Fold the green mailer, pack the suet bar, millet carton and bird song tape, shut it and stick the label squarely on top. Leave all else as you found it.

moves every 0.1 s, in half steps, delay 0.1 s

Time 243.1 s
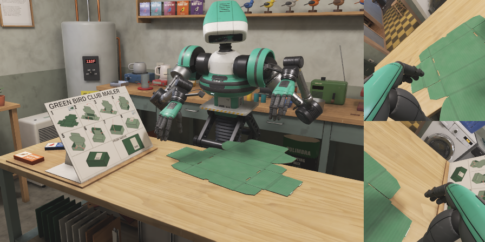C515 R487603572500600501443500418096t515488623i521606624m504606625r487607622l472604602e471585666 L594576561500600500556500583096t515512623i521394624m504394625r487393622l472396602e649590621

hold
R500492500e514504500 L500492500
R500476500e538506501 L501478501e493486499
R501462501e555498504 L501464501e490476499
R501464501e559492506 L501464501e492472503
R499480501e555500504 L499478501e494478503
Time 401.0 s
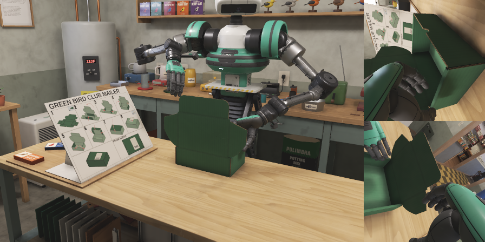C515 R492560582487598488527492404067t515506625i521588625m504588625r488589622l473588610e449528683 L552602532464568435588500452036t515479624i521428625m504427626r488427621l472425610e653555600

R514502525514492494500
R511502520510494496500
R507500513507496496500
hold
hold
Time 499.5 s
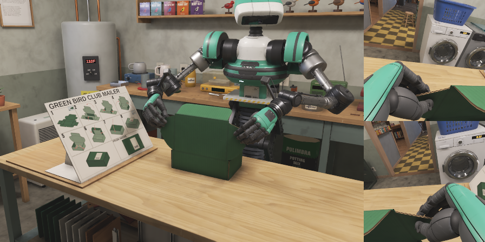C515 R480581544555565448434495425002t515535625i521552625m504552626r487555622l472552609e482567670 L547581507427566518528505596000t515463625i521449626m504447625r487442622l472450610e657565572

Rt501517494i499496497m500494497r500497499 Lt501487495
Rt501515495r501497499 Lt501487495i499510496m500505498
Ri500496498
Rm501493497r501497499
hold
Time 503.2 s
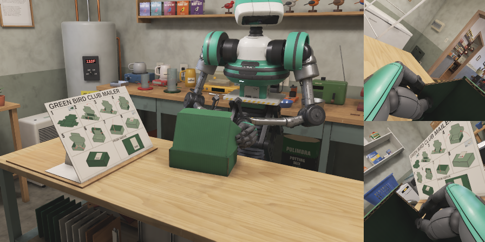C515 R500593560474518405404484523000t517540624i520556625m504551626r488552621l473550609e515592680 L550594533434519427429517569002t518459623i521443627m504442627r488442621l472451609e645591604

Lt500503500i500500499m500500499r500497500l500497500
Lt500506500i500495499m500497498r500494500l500494500
Lt498512501i500486499m500490499r500489500l499485500
Lt498517501i500481498m500485498r500485500l500480500
Lt498519501i500484498m500482498r500484500l501483500
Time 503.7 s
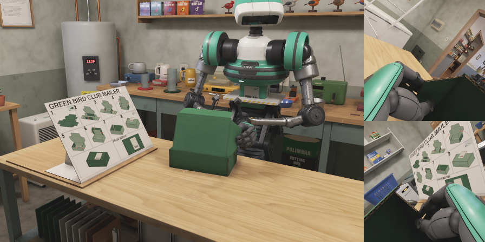C515 R500594560474518405404484523000t517540624i520555625m504551626r488552621l473550609e515592680 L550595534433520428430516569022t517470624i521432626m504433626r488432621l472438610e645591604

Lt498519500i500487499m500485499r500483500l501481500
Lt499519500i500488500m500486500r500482500l500481499
Rt493510496i500488496m500494497 Lt499517500i500487501m500487501r500485500l500483497
Lt500509500
Lr500498500
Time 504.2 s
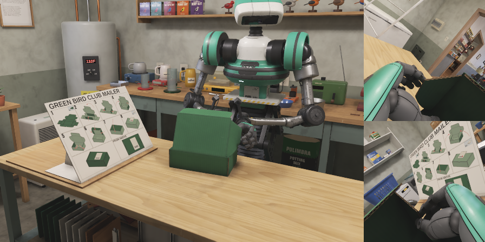C515 R500593560474518405404484523000t517540624i520555626m504551626r488552621l473550609e515592680 L550595534433520428430516569075t515499625i521409626m504409625r488405621l472409608e645591604

Ri500490496 Lr500502500l500498500
hold
hold
L501500501
hold
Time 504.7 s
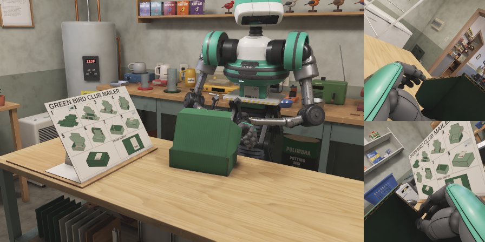C515 R500594560474518405404484523000t517540625i521555626m503551625r488552621l473550609e515592680 L550595534433520428430516569078t515500625i521407626m504406626r488406621l472405607e645591604

L503500503
L510500507
L516500513
Rt494511495i499489495m501496498 L521500518501500499500
L527498521506502494500e534494503
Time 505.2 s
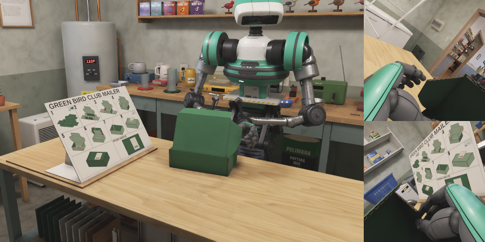C515 R500594560474518405404484523000t517540625i521555626m503550625r488552621l473550609e515592680 L552595536434520428430517569078t515500625i521407626m504406626r488406621l472406607e648591605

L538492516514506486500e548488497
L544486507525510477500e558482490
L545480494535516468500l500499500e555474479
L541476484541520459500e545468463
L534470480540526455500e533462448
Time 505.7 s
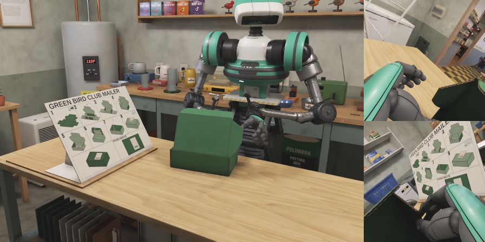C515 R500594560474518405404484523000t517539624i521555625m504551625r488552621l473550609e515592680 L562592539434547441439514578079t515500625i521407626m504406626r488406621l472406607e661586601

L527466479538530453500e520460438
L520462477534536452500e507456431
L511456477528542452500e496452428
R503508497503498500500 L500450477523548455500
L487446479518552456500
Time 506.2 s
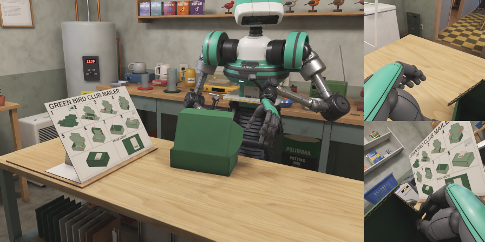C515 R500594560474518405404484523000t517539624i521555625m504551625r488552621l473550609e515592680 L568583535450584479470507595079t515500625i521407626m504406626r488406621l473406608e662574584

L470440482516554462500
L455438486513554467500
L439444493510552473500
L426452500507548476500
L415464508506544477500
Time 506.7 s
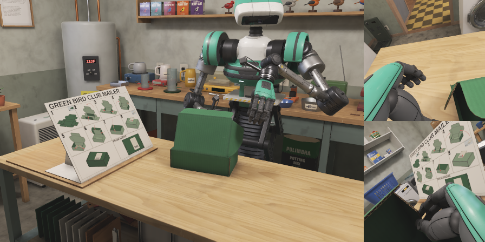C515 R500594560474518405404484523000t517539624i521555625m504551625r488552621l473550609e515592680 L558569532475597508517496598079t515500625i521407626m504406626r488406621l473406608e644563568

L408480518503538480500
L404502528500530480500
L404520537497522480500
L401532542496520479500
L408534541494516480500
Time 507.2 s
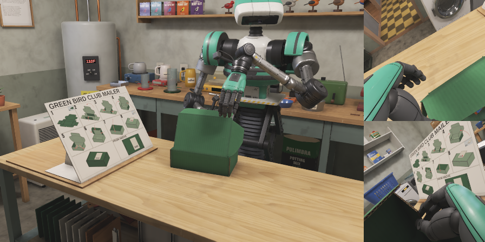C515 R500594560474518405404484523000t517539624i521555625m504550625r488552621l473550609e515592680 L535568539498599514543488589079t515500625i521407626m504406626r488406621l473406608e619556565

L442524527496510487500
L479510510
hold
hold
R503508497
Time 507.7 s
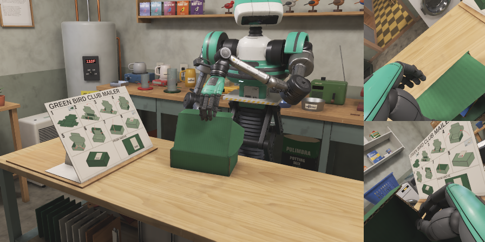C515 R500594560474518405404484523000t516539624i521555625m504550625r488552621l473550609e515592680 L525572544507599512548486587079t515500625i521407626m504406626r488406621l473406608e611554567

hold
L500502497t499500500
hold
hold
L500500497
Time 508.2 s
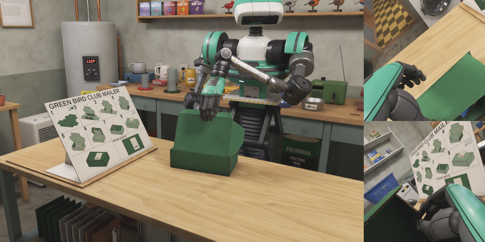C515 R500594561474518405404484523000t516539624i521555625m504550625r488552621l473550609e515592680 L525572543507599512547486587079t515500625i521407626m504406626r488406621l473406608e611554567

Lt500499500
Ri499488496m500497499 L499500499e501492496
L492502497501492501500e496482493
L483502494503484500500e487474493
Ri499490496 L477504491501480499500e479470496
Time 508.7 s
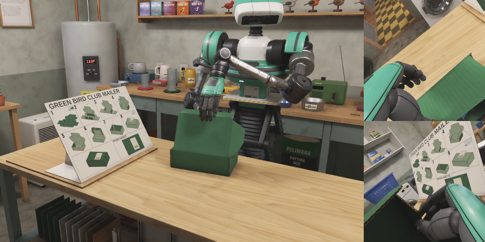C515 R500594561474518405404484523000t516539624i522555625m504550626r488552621l473550609e515592680 L523572543506599514543485589079t515500624i521407626m504406626r488406621l473406608e610551566

L477504491501482499500e479470496
L486502494500488500500e489480497
hold
hold
Lt500499500
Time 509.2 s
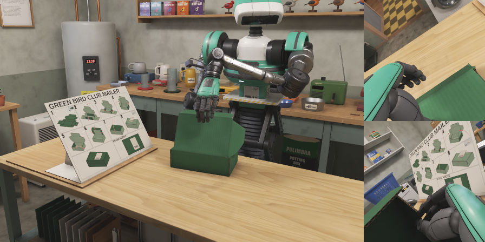C515 R500594561474518405404484523000t516539624i522555625m504550626r488552621l473550609e515592680 L520573542505599514534485593079t515500624i521407626m504406626r488406621l473406608e607547565

Rt495509497i499492497
Rt498503499i500497499m500499500
Rt500499500i500501500m500501500r500501500
R503506497t500499500i500501500m500502500r500502500l500502500 Lt501499500
R501506499t500498500i500502500m500502500r500503500l500503500
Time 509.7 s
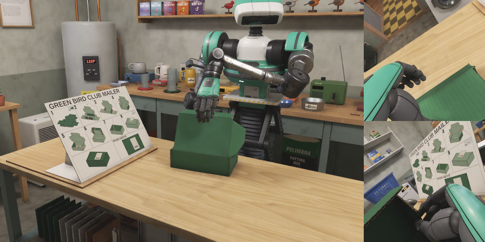C515 R501594560475519405404484523002t517537624i522557626m504552626r488553621l473550609e515592680 L520573542505599514534485593078t515499624i521407626m504406626r488406621l473406608e607547565

Rt500498500i500502500m500502500r500503500l500504500
Rt500495500i500505500m500507500r500507500l500507500
Rt499489500i500511499m500512499r500510500l500516500
Rt499490500i499513499m500519500r500510500l500512500
Ri499511499m500511500r499509501l499511500
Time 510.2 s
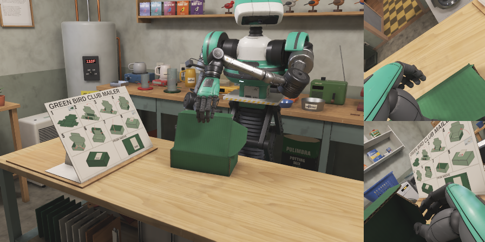C515 R501595560475519405404484522024t516528624i522569625m503566625r488564621l472565609e515592680 L520573541505599514534485593077t515499624i521407626m504406626r488406621l473406608e607547565

Ri499507499l500506500 Lt500501500
Ri499503499m501498500
Ri500497501r500501500
Rt499500500i500494501 Lt500501500
Rm500498499
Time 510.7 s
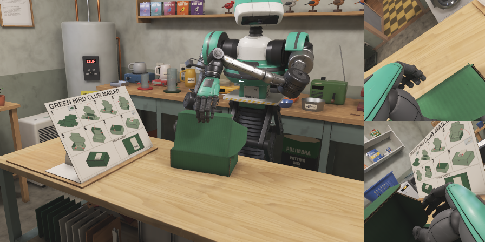C515 R501595560475519405404484522031t515525624i521572625m504570626r487569622l472571609e515592680 L520573541505599514534485593078t515499624i521407626m504406626r488406621l473406608e607547565

R501500501i500496500m500498499 Lt500501500
R503500503
R503500508i500497500m499500500
R501498516
R501498524501498499500
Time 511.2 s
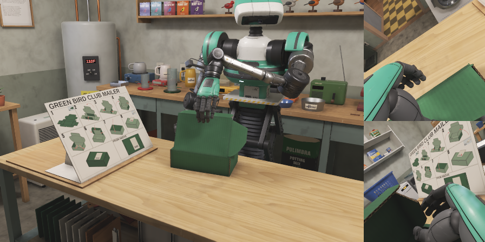C515 R501595562475519405404484522029t515525624i521569626m504568625r487569622l472571609e515592682 L520573541505599515534485593079t515500624i521407626m504406626r488406621l473406608e607547565

R499494530503498500500
R490488535511494500500i501498499m501500500e470486538
R479480535520486500500
R462468527531476500500i500501500
R445456515542470500500
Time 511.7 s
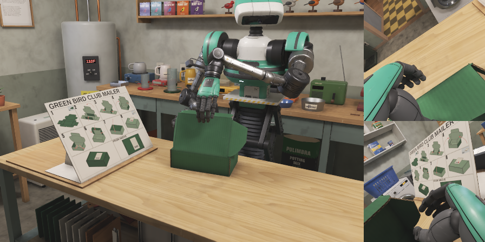C515 R497592570484533407402482510028t515525624i521567625m504568625r487569622l472571609e505587692 L520573541505599515534485593079t515500624i521407626m504406626r488406621l473406608e607547565

R438446506551464500500e391422521
R438442500555460501500e385402507
R441442500555458504500e395392500
R449440500552458504500 L500502500
R460438503548456509500 L500506500503500500500
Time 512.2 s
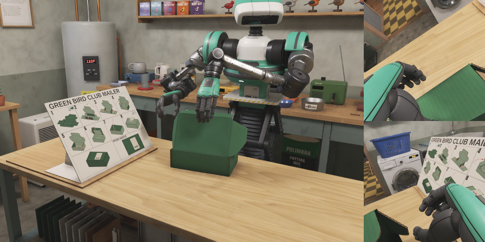C515 R482578572511572431406485469028t515525624i521568625m504568625r487569622l472571609e479563694 L520573541505599514534485593079t515500624i521407626m504406626r488406621l473406608e607547566

R473434504547454513500 L500508500
R487430504541450518500 L500510500503500500500
R500428506537448523500 L500514500501500499500
R508426506533446524500 L500516500504500499500t501500500
R514424506533444524500 L500516500504500499500
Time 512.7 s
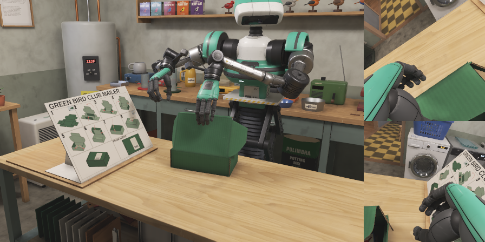C515 R479560574519593468432489428028t515525624i521568625m504568625r487569622l472571609e470547687 L520576541506598517534481592079t515500624i521407626m504406626r488406621l473406608e607548566

R514424506531444525500 L501516499504500499500
R514424506531446525500 L500516500
R516426507531446525500 L500518500503500500500
R516430507528448525500 L500516500504500499500
R510456504518466516500 L501510499
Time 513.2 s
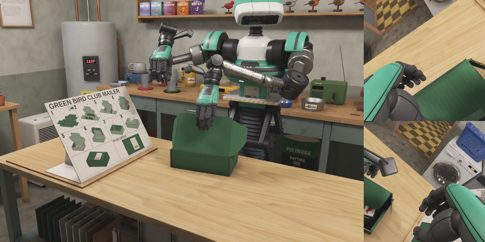C515 R482541577505600502475503403028t515525624i521568625m504568625r487569622l472571609e469538669 L520580541507597521534477591079t515501624i521407626m504406626r488406621l473406608e607549567

R504482501507486507500
R500500500501498501500
Lt499498501
hold
hold
L500514500
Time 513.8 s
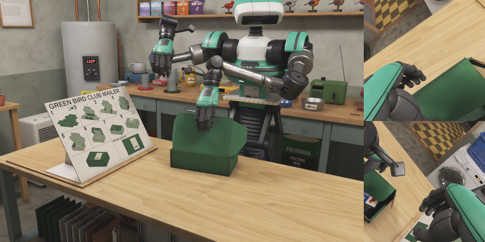C515 R483539578502600505481505402028t515525624i521568625m504568625r487569622l472571609e469537667 L520580541508597522534477591079t515501625i521407626m504406626r488406621l473406608e607549567

L500526503500500500500t499498500
L501532507
L504530510496500501500t500497500
L506528514492500503500t500497500
L507530518492500503500t500498500r500502500l499500500
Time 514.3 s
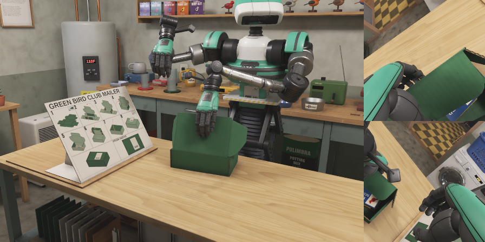C515 R483539578502600505481505402028t515525624i521568625m504568625r487569622l472571609e469537667 L521586543507598520534479592081t515501624i521405625m504405625r488406621l473406608e609553568

L507532518493500504500t501493501i500505501m500503500r500505500l500503501
L508534520494500503500t501488501i500509501m500506500r500502500
L508532520492500503500t501485501i500510501m500506500r500502500
L507532518487500504500t500489500i500510500m500506500r500503500
L507530518482500507500t499497500i500505500m500503500r500502500l499499500
